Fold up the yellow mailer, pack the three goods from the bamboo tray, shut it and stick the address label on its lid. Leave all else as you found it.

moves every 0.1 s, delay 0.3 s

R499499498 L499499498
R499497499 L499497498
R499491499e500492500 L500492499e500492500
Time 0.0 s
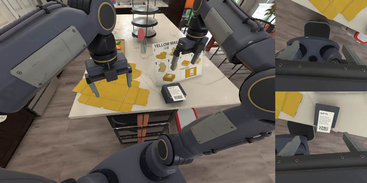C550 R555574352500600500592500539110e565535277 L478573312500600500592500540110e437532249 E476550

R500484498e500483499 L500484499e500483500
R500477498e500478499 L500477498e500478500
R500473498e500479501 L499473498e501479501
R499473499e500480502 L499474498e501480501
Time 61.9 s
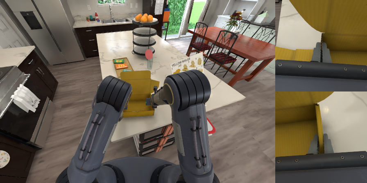C546 R528662373498585553600500503011e531547297 L469658381500545589600499500002e483558304 E500546

hold
L502500499
hold
hold
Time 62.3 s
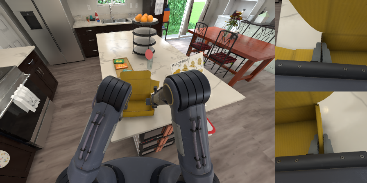C546 R528661373498585553600500503011e531547296 L469658381500545589600499500002e483558304 E500546

R498507502500501500505
R498514504
R499516504
R499519504
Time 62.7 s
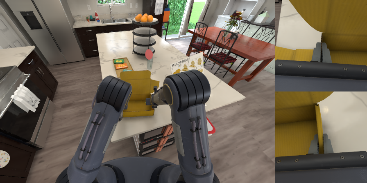C546 R528662374498585553600500503011e531548298 L469658381500546589600499501002e483558304 E500546

R499518502
R499515501
R499516500
R498517500
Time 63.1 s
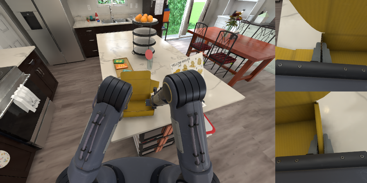C546 R528666375497585553600501504011e532550302 L469658382499546589600499501002e483558304 E500546

R498517501
hold
hold
hold
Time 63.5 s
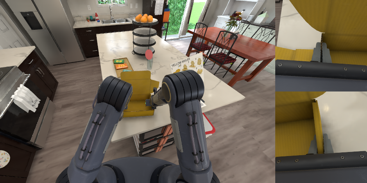C546 R528667375498586551600501503011e532551303 L469658382499546589600499501002e483558305 E500546

R498509501
R498505501
R498504501
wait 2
L503499500501501499540
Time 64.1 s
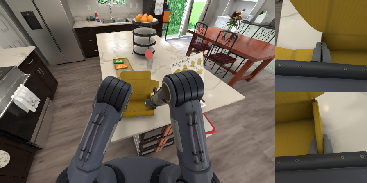C546 R528667375498586551600501503010e532551302 L469658382499546589600499501002e483558304 E500546

L503499500501501499540
L503499500501501500540
L503499500501501500540
L503500500501501499540
L500500499501501499540
L499500499501500500526
hold
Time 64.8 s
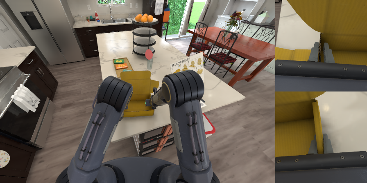C546 R528667375498586551600501503010e531551302 L469658382500546589600499500019e483558304 E500546

L500501499500500500500
hold
L499497495496500500500
L499490488490500500500
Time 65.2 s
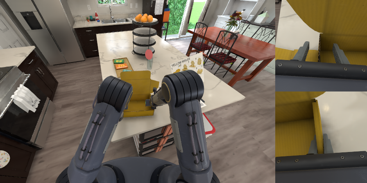C546 R528667375498586551600501503010e531551302 L470658382500545589600499500059e483558304 E500546

L499484482485500500500
L499483480483499500500
L499483480482499500500
L497485482482500500500
